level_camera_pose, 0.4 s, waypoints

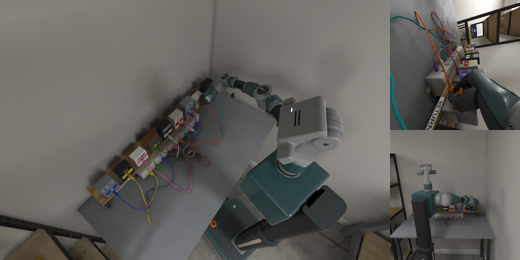R 46 991 869, -59 77 22, -47 -11 -88, 0, tips 21 41 123, 16 62 127, 7 45 63, -10 43 56, -22 42 51. Base. Camera 1119, 0 83 55, 100 0 0
R512748467441577522453489412000t500500500i500500500m500500500r500500500l500500500 B500500500

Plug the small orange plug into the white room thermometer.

R511748467441577523451488414000t499527486i507464482r500499500
